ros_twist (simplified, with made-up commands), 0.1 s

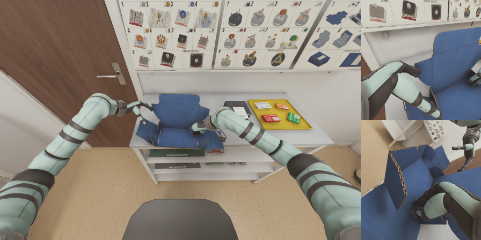R 478 -82 15, 23 1 -97, 11 99 4, 0, tips 14 32 104, 17 42 104, 3 41 103. L 502 152 129, -13 -65 -74, -99 14 6, 81, tips 13 11 103, 18 -88 105, 4 -89 105. Base. Head 0 45. Camera 115 1 550, 65 0 -76, 0 -100 0

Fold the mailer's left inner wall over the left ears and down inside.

right_twist: {linear: {x: 0.000, y: 0.000, z: 0.000}, angular: {x: 0.00, y: 0.00, z: 0.00}}
right_gripper: {position: 0.000}
right_thumb: {thumb_x: 0.000, thumb_y: 0.000, thumb_z: 0.000}
right_index: {index_x: 0.000, index_y: 0.000, index_z: 0.000}
right_middle: {middle_x: 0.000, middle_y: 0.000, middle_z: 0.000}
left_twist: {linear: {x: -0.081, y: 0.014, z: 0.008}, angular: {x: 0.00, y: 0.00, z: 0.00}}
left_gripper: {position: 0.081}
left_thumb: {thumb_x: 0.000, thumb_y: 0.000, thumb_z: 0.000}
left_index: {index_x: 0.000, index_y: 0.000, index_z: 0.000}
left_middle: {middle_x: 0.000, middle_y: 0.000, middle_z: 0.000}
cmd_vel: {linear: {x: 0.000, y: 0.000}, angular: {z: 0.00}}
head: {pan: 0.00, tilt: 0.00}
